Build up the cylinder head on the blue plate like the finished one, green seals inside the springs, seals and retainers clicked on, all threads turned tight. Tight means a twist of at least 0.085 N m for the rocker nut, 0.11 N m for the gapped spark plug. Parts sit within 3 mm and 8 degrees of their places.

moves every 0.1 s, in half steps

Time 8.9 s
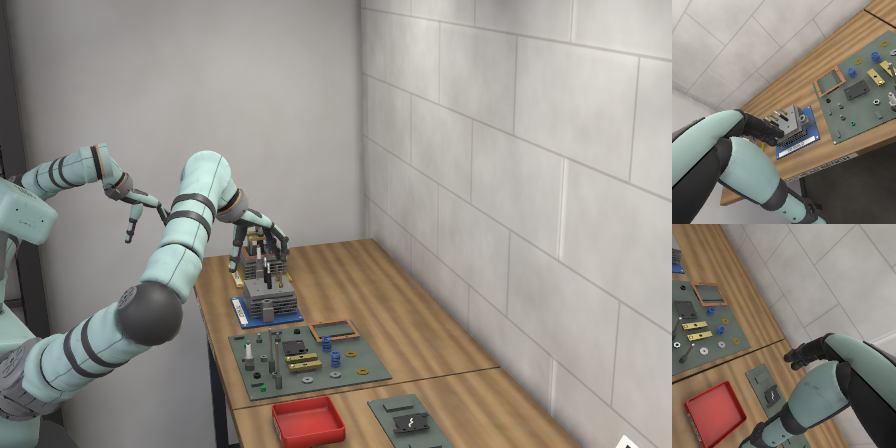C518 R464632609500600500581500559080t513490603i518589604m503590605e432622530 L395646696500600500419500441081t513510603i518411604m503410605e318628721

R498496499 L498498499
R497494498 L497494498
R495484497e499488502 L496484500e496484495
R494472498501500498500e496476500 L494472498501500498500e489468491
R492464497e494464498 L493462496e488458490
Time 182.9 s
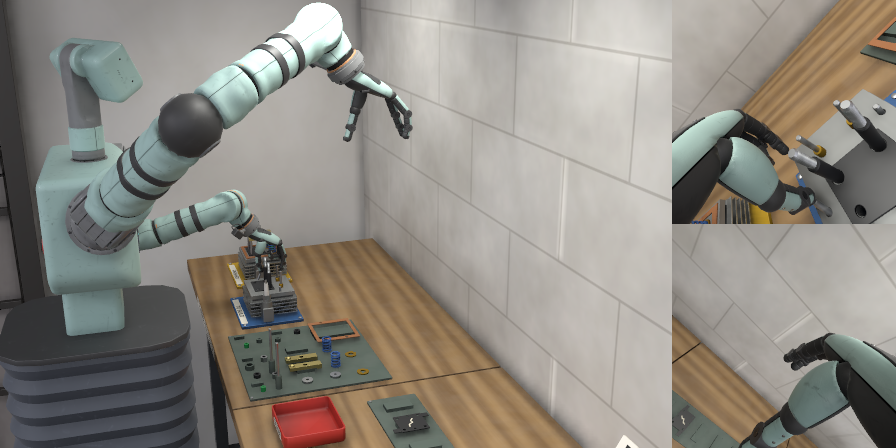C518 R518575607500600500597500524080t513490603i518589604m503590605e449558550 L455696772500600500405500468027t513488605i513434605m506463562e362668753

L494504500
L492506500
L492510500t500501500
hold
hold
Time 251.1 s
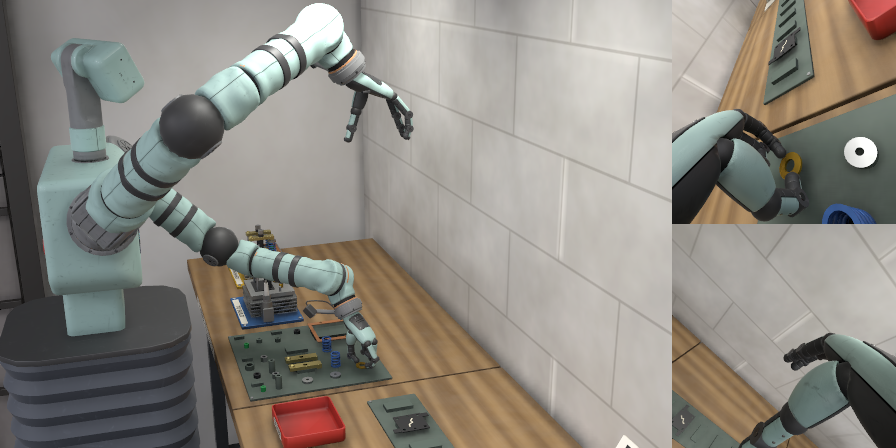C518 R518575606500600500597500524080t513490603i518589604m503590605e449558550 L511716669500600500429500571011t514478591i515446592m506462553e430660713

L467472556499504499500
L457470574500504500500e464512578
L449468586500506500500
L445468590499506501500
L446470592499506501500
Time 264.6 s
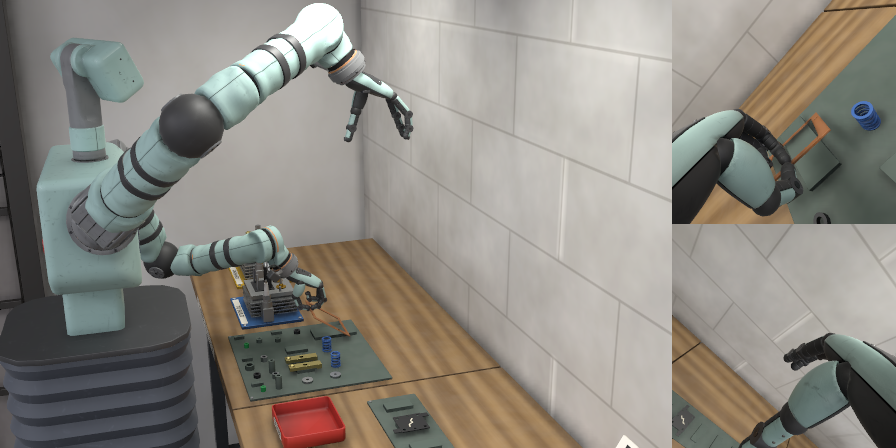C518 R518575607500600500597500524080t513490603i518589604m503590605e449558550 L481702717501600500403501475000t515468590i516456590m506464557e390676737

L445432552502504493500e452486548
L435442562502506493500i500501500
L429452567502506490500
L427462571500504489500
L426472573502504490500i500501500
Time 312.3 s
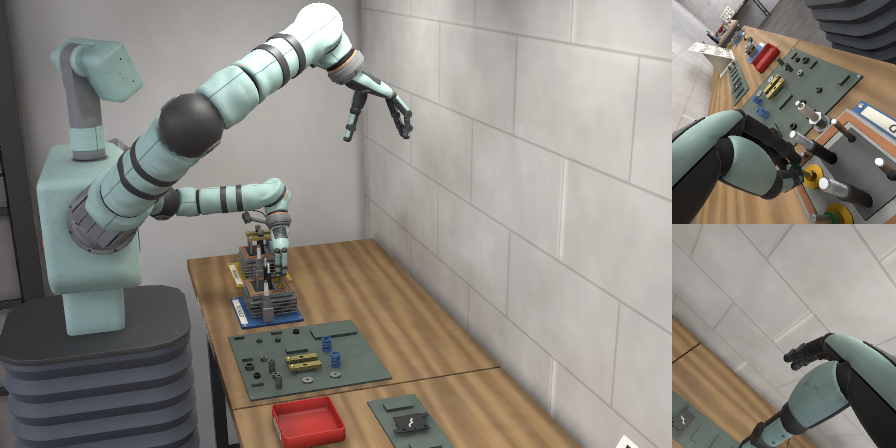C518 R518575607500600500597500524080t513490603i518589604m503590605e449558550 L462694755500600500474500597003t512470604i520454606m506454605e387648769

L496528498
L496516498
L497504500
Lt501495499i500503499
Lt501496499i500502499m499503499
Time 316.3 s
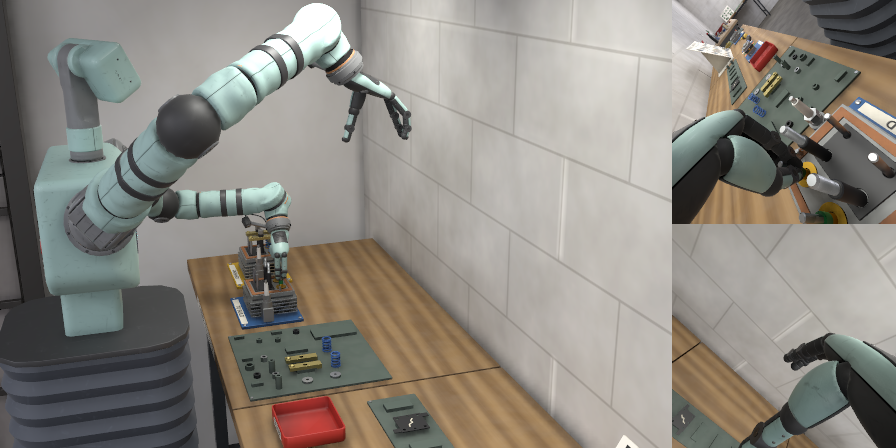C518 R518575606500600500597500524080t513490603i518589604m503590605e449558550 L462696755500600500474500597000t513466604i519461604m505460602e388650768

L501468499t501490496i500499500m500498500
L502448496t500503500i501491502m500490502e500482511
L499456493t499512501i501486501m501484503e501488507
Lt499514502i501486501m500486503
Lt499510501i500491500m500492501
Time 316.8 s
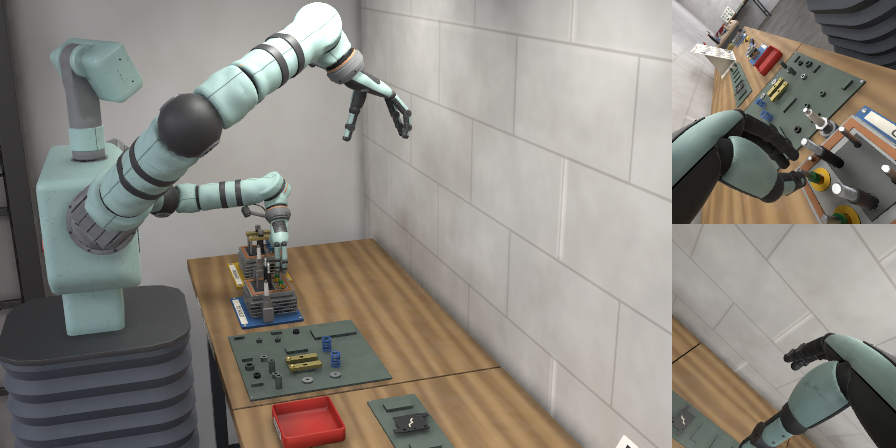C518 R518575607500600500597500524080t513490603i518589604m503590605e449558550 L462689755500600500474500597016t513474604i520446605m505446605e387647770

Li500496500
hold
hold
hold
L496498501
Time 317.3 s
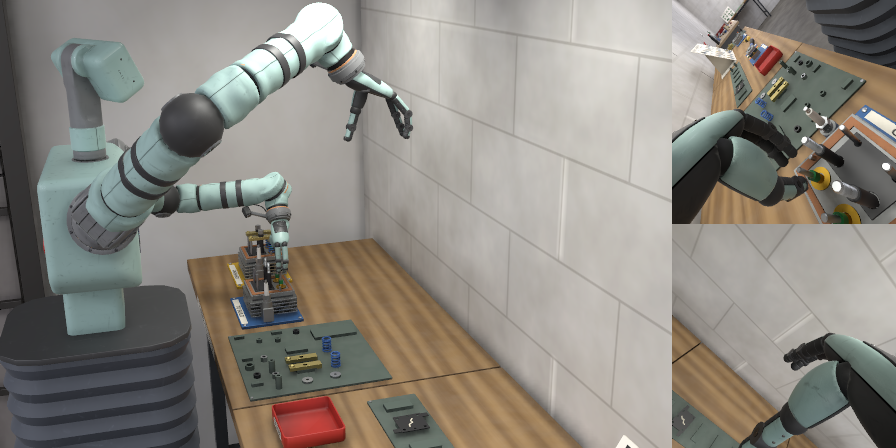C518 R518575607500600500597500524080t513490603i518589604m503590605e449558550 L462689755500600500474500597020t512477604i520444605m505444605e387647770

hold
L499496499
hold
hold
L505494487t500505500i500495500m500495500
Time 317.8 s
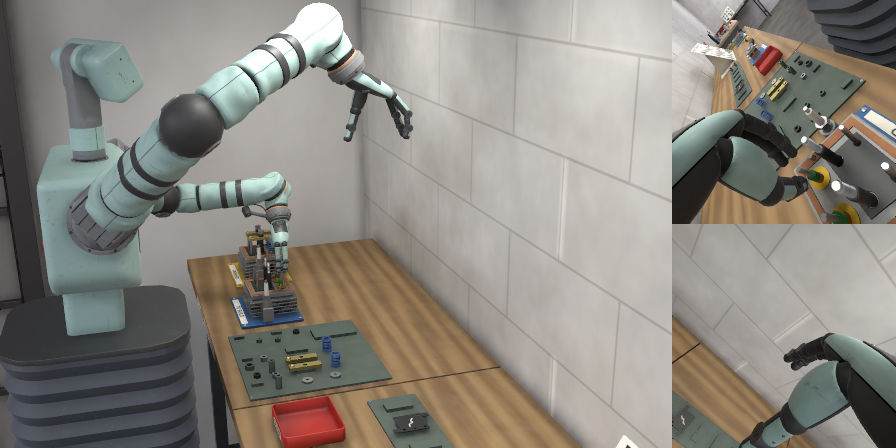C518 R518575607500600500597500524080t513490603i518589604m503590605e449558550 L462689755500600500474500597020t512477604i520444605m505444605e387647770

L512490472t500506500i500494500m500494500
L521496450
L530504430
L539510419
L542514413
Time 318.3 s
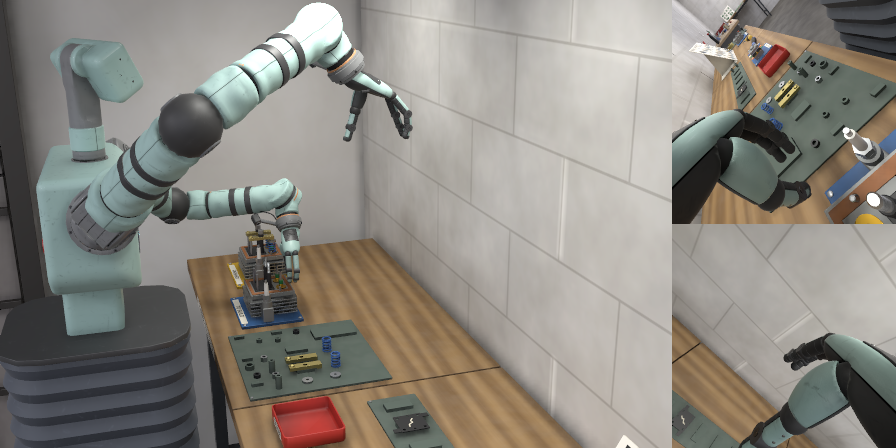C518 R518575607500600500597500524080t513490603i518589604m503590605e449558550 L471691738500600500474500597032t512483604i520439605m505438605e394650766

L541518412
L539522413500500500500e548530455
L539522413e548530449
L539524413
L539526416
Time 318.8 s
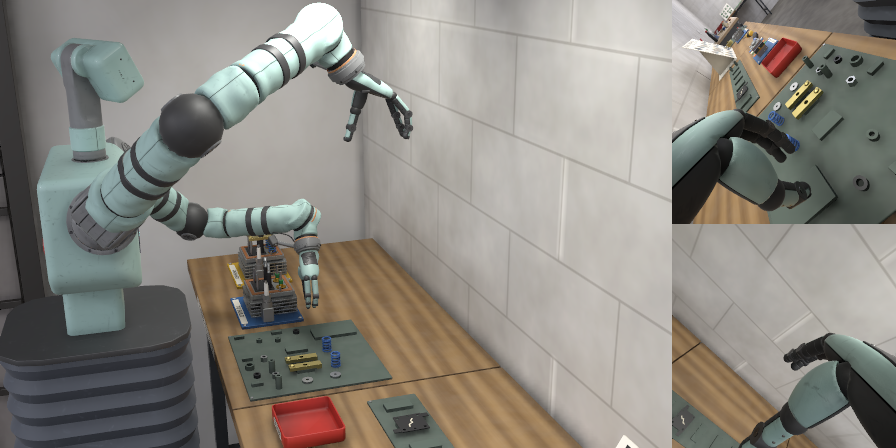C518 R518575607500600500597500524080t513490603i518589604m503590605e449558550 L482698714499600500474500597032t512483604i520439605m505438605e407657754

L538528418
L536528422
L532528432
L523526451
L512520469
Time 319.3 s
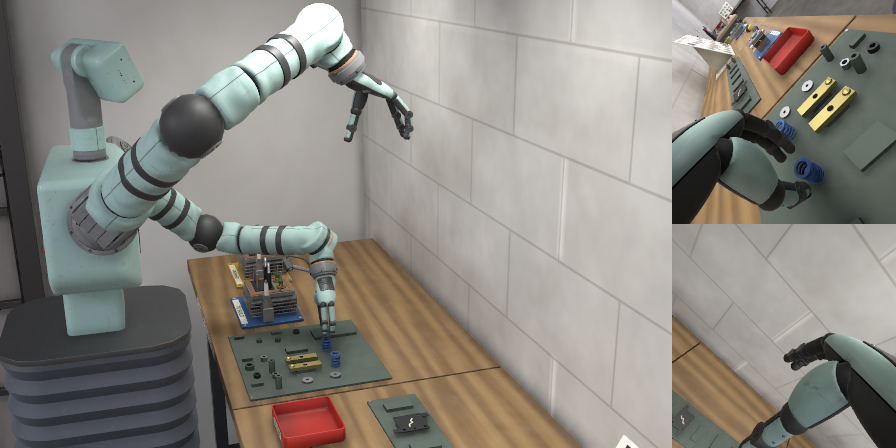C518 R518575607500600500597500524080t513490603i518589604m503590605e449558550 L491706696499600500474500597032t512483604i520439605m505438605e418661740

L503508486
L499500499
hold
hold
hold
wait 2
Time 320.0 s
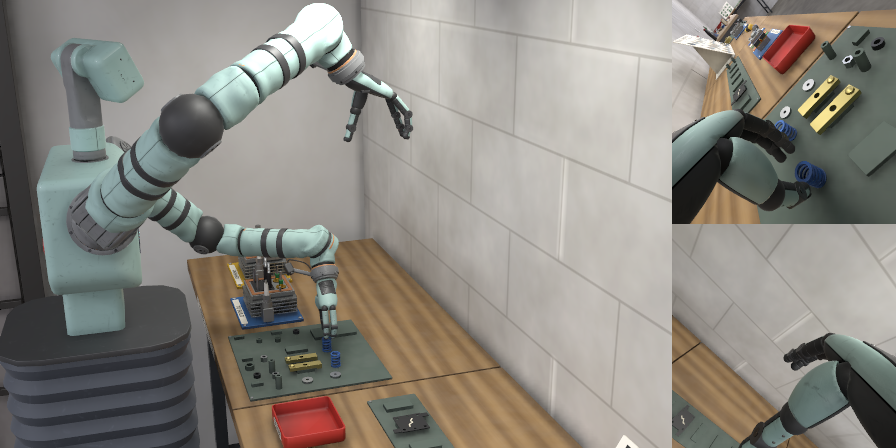C518 R518575607500600500597500524080t513490603i518589604m503590605e449558550 L492707695500600500474500597032t512483604i520439605m505438605e419661738

L499496499
hold
hold
hold
L497508500
L496520501
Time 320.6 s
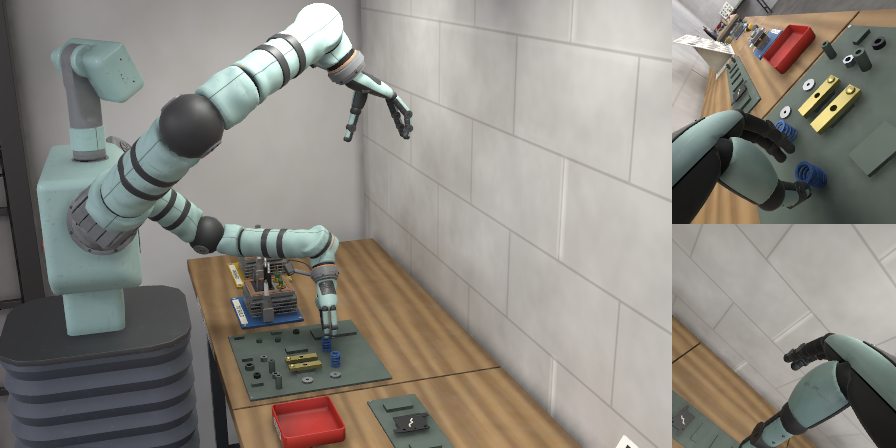C518 R518575607500600500597500524080t513490603i518589604m503590605e449558550 L492708695500600500474500597032t512483604i520439605m505438605e419661738

L496524501
L497522500
L497512500
L497502500
hold
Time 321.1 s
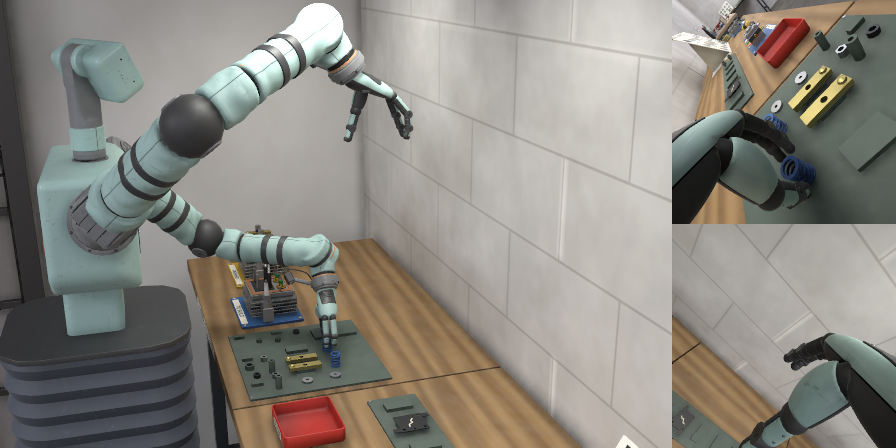C518 R518575607500600500597500524080t513490603i518589604m503590605e449558550 L492713695500600500474500597032t512483604i520439605m505438605e418663736

Lt500497500i500502500m500503500
Lt500495500i500504500m500505500
Li500504500m500505500
Lt500496500i500504500m500505500
Lt500496500i500504500m500505500
Li500504500m500505500
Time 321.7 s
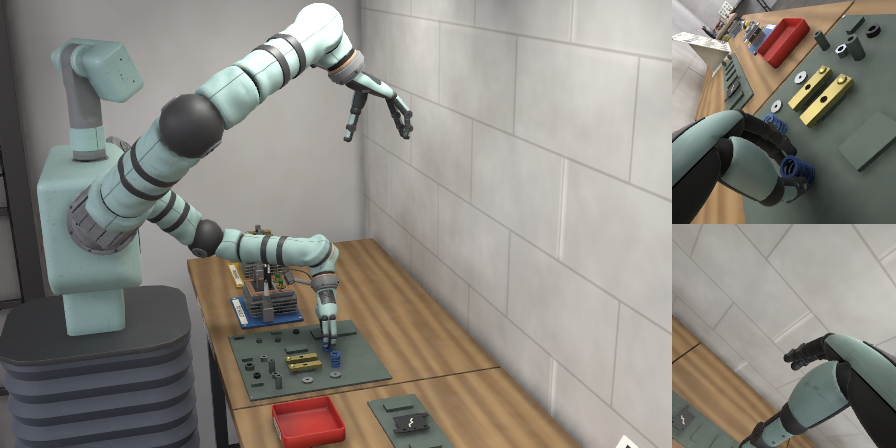C518 R518575607500600500597500524080t513490603i518589604m503590605e449558550 L492713695500600500474500597020t513477604i520444605m505445605e418663736

Lt500497500i500504500m500505500
Lt500501500i500505500m500500499
Li500505500m500499500
Lt500496499i500501500m500502499
Lt501490498i499501499m500505499
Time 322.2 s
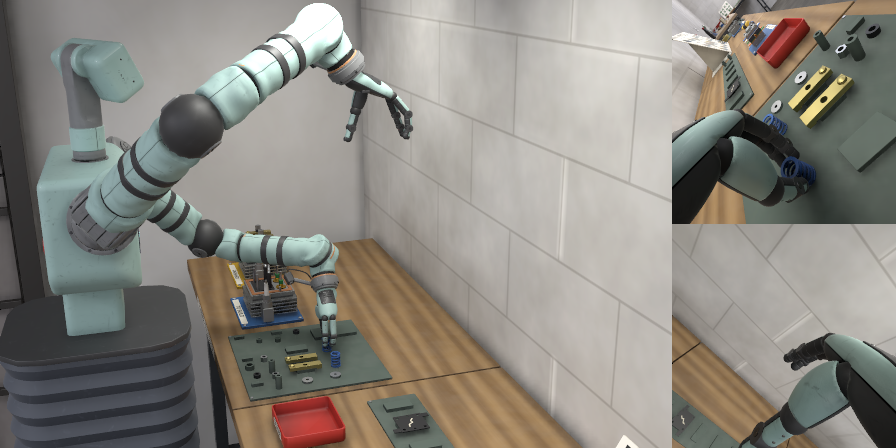C518 R518575607500600500597500524080t513490603i518589604m503590605e449558550 L492713695500600500474500597018t512478605i520448606m505447605e418663736

Lt501491498
Lt501494499m500503499
Lt501494499i500503499m500504499
Lt501493498
Lt501492498
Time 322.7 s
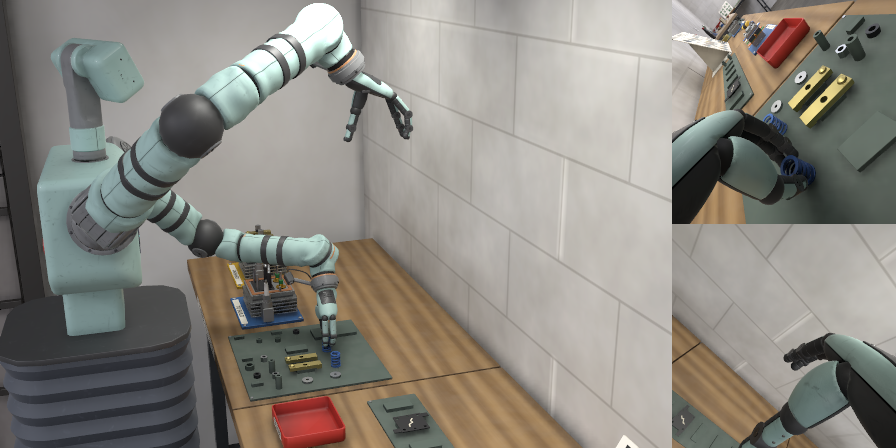C518 R518575607500600500597500524080t513490603i518589604m503590605e449558550 L492713695500600500474500597016t513476604i520447605m506448605e418663736

Lm500504498
L499496501
L499488501t500492498i499504499m500505498
L496476504
L488466519t500491498
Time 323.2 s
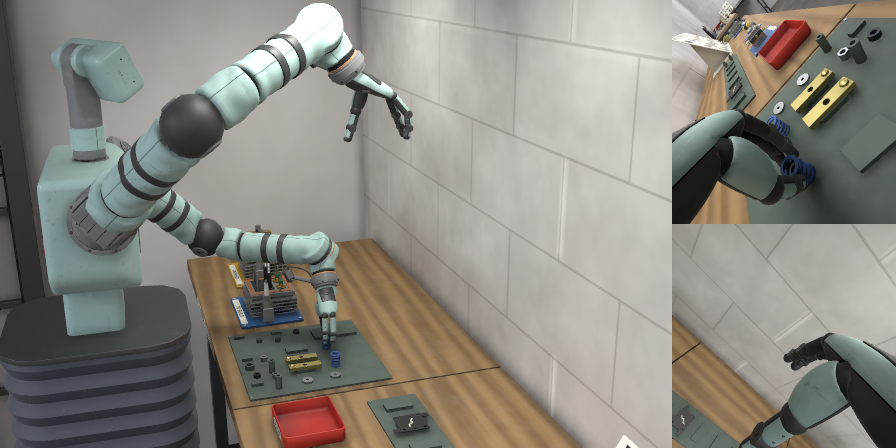C518 R518575607500600500597500524080t513490603i518589604m503590605e449558550 L492710695500600500474500597015t513476604i520447605m506448605e418662737

L479458542m499505498
L468452566
L461452581t501489497m499506498e462486555
L458454589i499505499
L456456591
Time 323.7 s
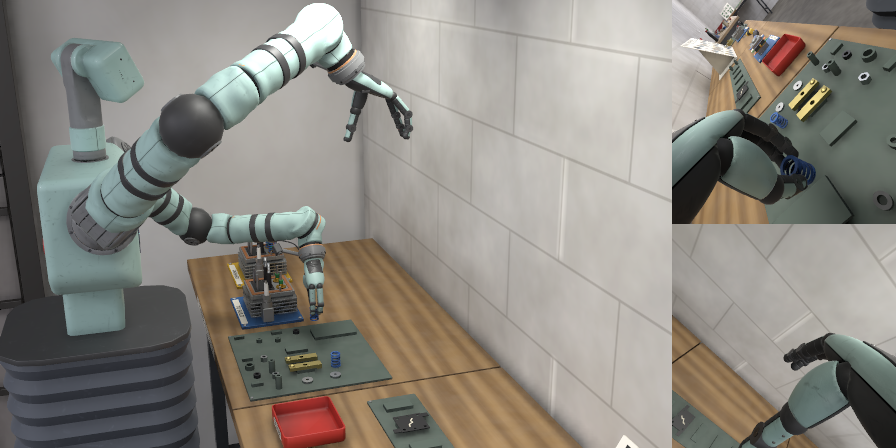C518 R518575607500600500597500524080t513490603i518589604m503590605e449558550 L483699713501600500474500597015t513475604i520447605m505448605e409659752

L455460592
L456460594
L456462594
L455464592
L455468592
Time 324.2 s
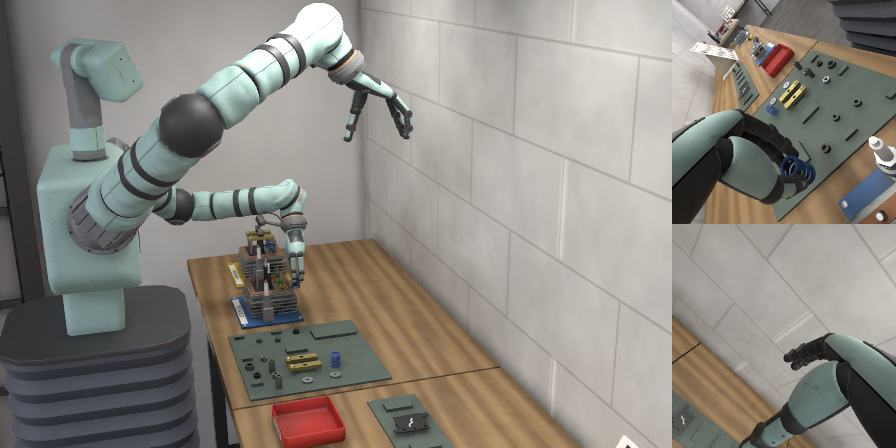C518 R518575607500600500597500524080t513490603i518589604m503590605e449558550 L472688739500600500474500597015t513475604i520447606m505448605e396650766

L456470594e462470530
L456472594e465472524
L458480587
L465492568
L476502547
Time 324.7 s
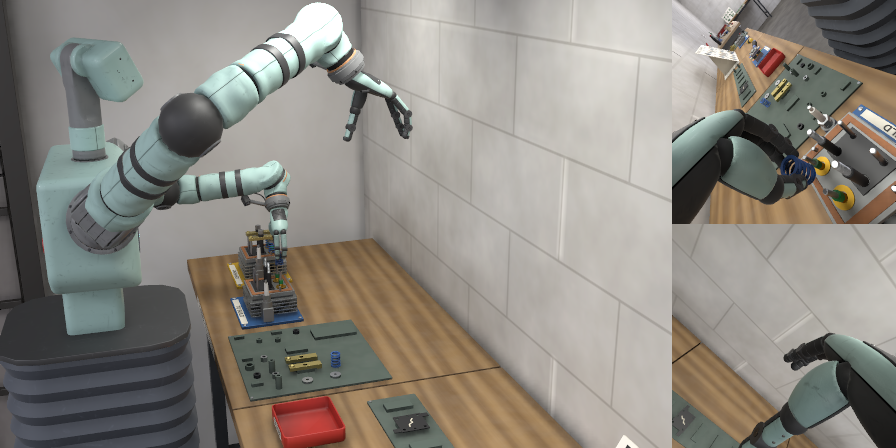C518 R518575607500600500597500524080t513490603i518589604m503590605e449558550 L461683763500600500474501597015t513475604i520447606m505449605e386642773

L487504524
L496502507
L499500499
hold
hold
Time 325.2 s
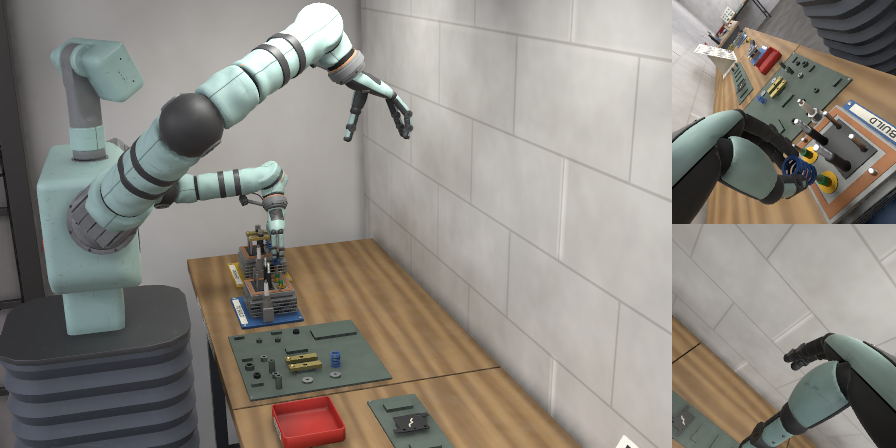C518 R518575607500600500597500524080t513490603i518589604m503590605e449558550 L459685766500600500474500597015t513475604i520447606m505449605e386642773

hold
Lt500490497i499505498
hold
hold
L499496496
hold
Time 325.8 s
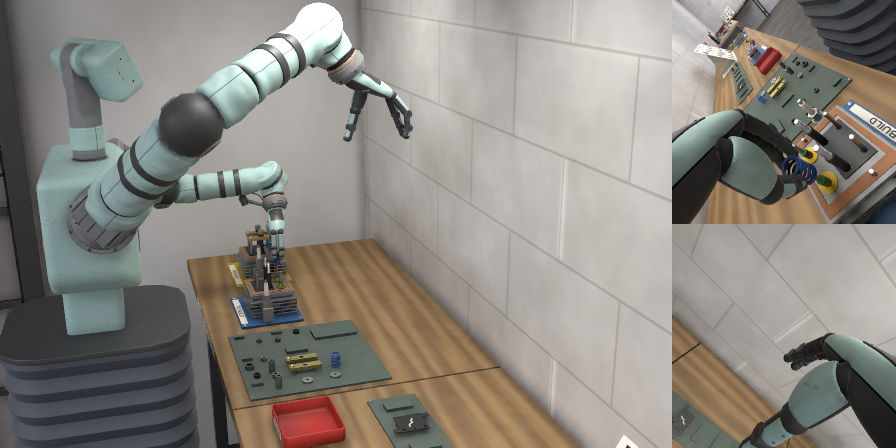C518 R518575607500600500597500524080t513490603i518589604m503590605e449558550 L459684766500600500474500597015t513475604i520447605m505449605e386642773

hold
hold
L499502499
L499508499
L500524497
L499540499
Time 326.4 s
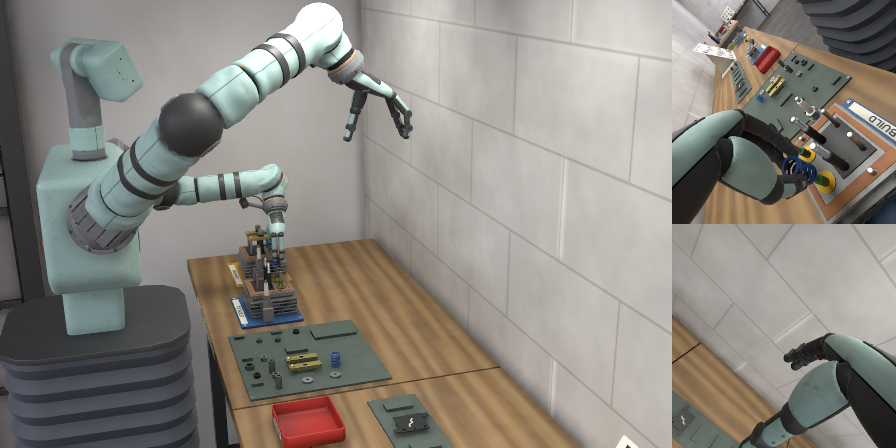C518 R518575607500600500597500524080t513490603i518589604m503590605e449558550 L459688766500600500474500597015t513475604i520447605m505449605e386644772

L499544499
L499538499
L499520499
hold
hold
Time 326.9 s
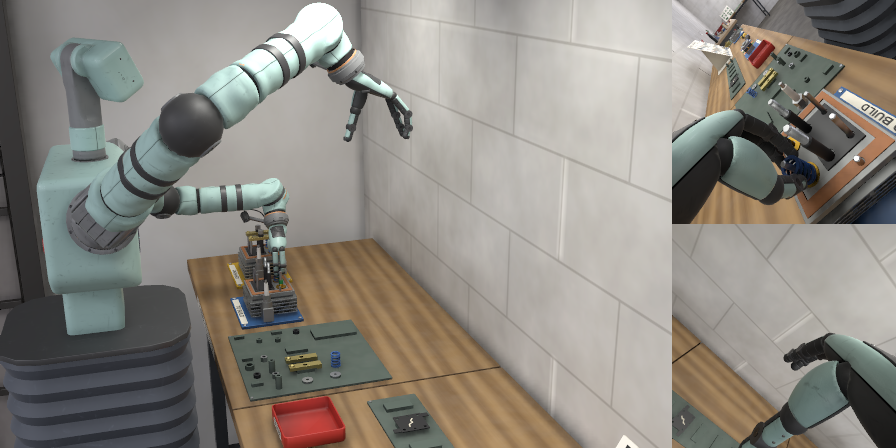C518 R518575607500600500597500524080t513490603i518589604m503590605e449558550 L459696766500600500474500597015t513475604i520447605m505449605e387648770

Lt499493498i499504499m500504498
Lt500498500i500501500m500501500
Lt500501500i500499500m500499500
Li500499500m500498500
Lt500501500i500498500m500498500
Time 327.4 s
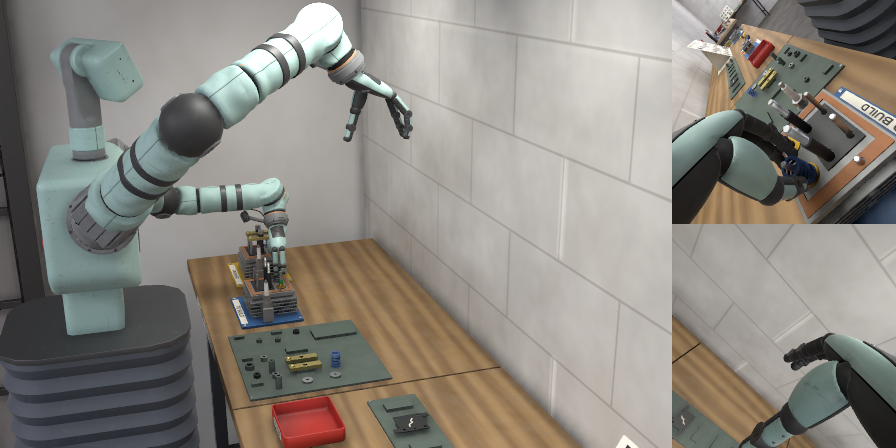C518 R518575607500600500597500524080t513490603i518589604m503590605e449558550 L459696766500600500474500597018t512477605i520446605m505447605e387648770

Lt500502500i500497500m500497500
Lt500505500i500494500m500493500
Li500495500
Lt500503500i500497500
hold
Lm501499500
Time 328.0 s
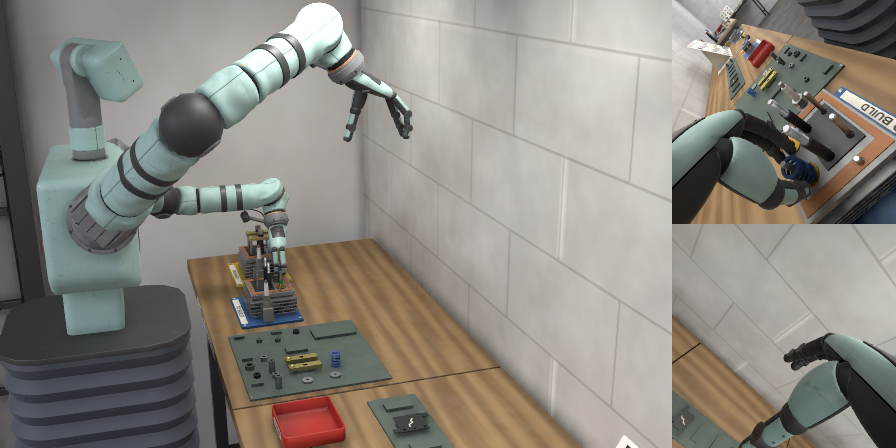C518 R518575607500600500597500524080t513490603i518589604m503590605e449558550 L459696766500600500474500597029t512482605i520440605m505440605e387648770

L499484499
L499468499
L499464499
L496466498
L496478498
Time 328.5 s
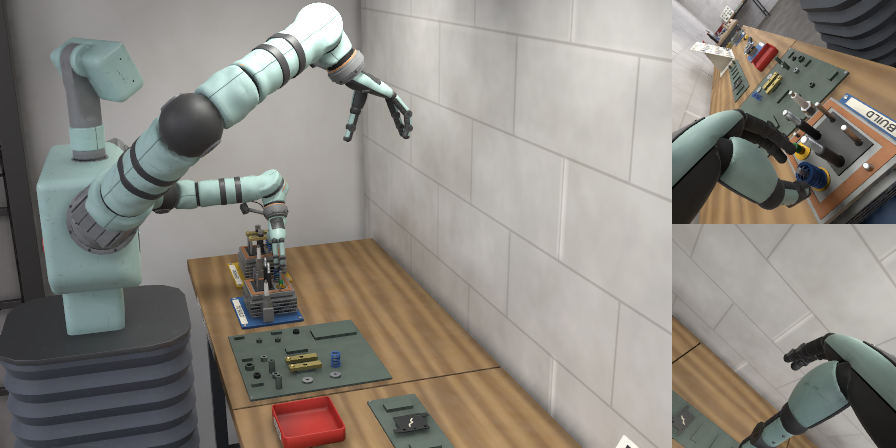C518 R518575607500600500597500524080t513490603i518589604m503590605e449558550 L459689766500600500474500597029t512482605i520440605m506440605e386644772

L499492499
hold
hold
L503492483t501501500i500498500m500499500
L511490465
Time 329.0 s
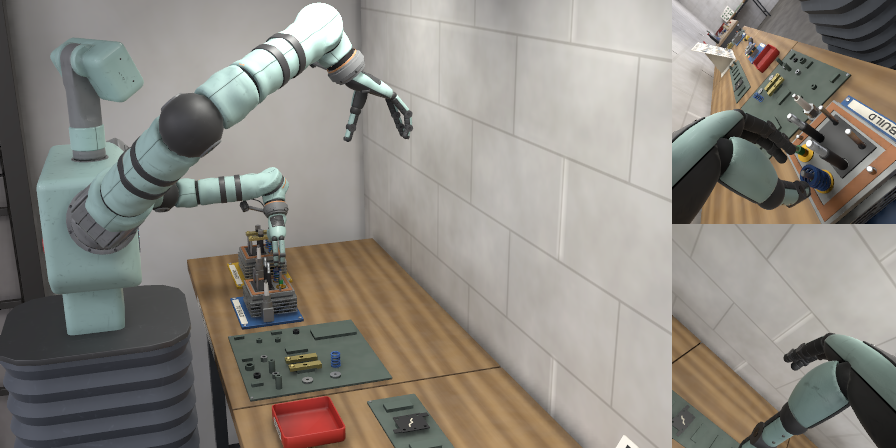C518 R518575607500600500597500524080t513490603i518589604m503590605e449558550 L460688764500600500474500597030t512482605i520440605m506439605e386644772

L521494441
L532500420
L537506408e530532474
L538510403
L538512403
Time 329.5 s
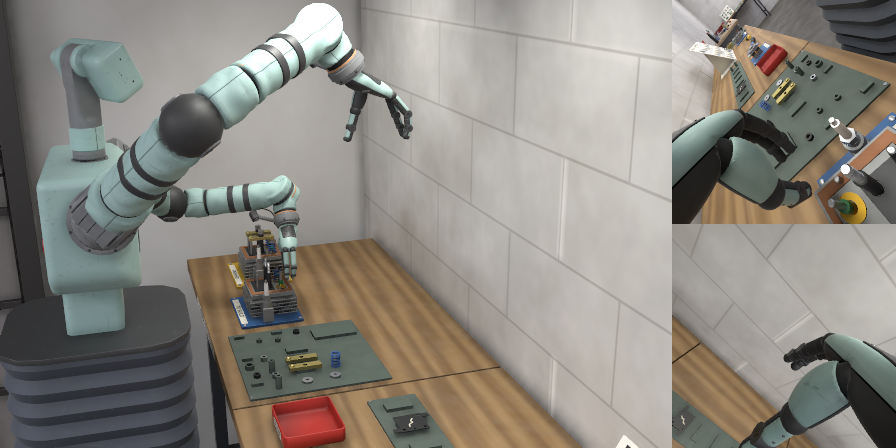C518 R518575607500600500597500524080t513490603i518589604m503590605e449558550 L469690743499600500474500597032t513483605i520438605m506439605e394650767

L537514405
L538514403
L538516403
L537518405
L537518405e545526443
